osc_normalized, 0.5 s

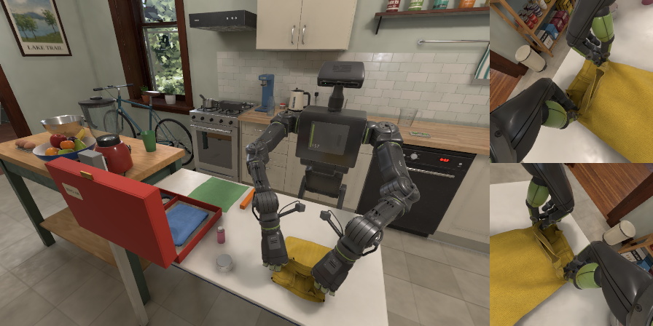R 627 -29 847, -31 1 -95, 82 52 -26, 0, tips 14 41 125, 23 52 126, 2 50 127, -13 47 122, -28 49 109. L 626 102 844, -31 1 -95, -81 52 27, 0, tips 11 -37 125, 17 -51 126, 4 -49 127, -12 -47 122, -28 -49 109. Base. Camera 1129 85 1469, -80 -40 -45, -45 89 1

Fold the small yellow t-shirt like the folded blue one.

[0.056, 0.001, -0.037, 0.003, 0.028, -0.002, 1.00, 0.000, 0.000, 0.000, 0.000, 0.000, 0.000, 0.000, 0.000, 0.000, 0.000, 0.000, 0.000, 0.000, 0.000, 0.000, 0.052, 0.000, -0.038, -0.001, 0.026, 0.000, 1.00, 0.000, 0.000, 0.000, 0.000, 0.000, 0.000, 0.000, 0.000, 0.000, 0.000, 0.000, 0.000, 0.000, 0.000, 0.000, 0.000, 0.000, 0.000]
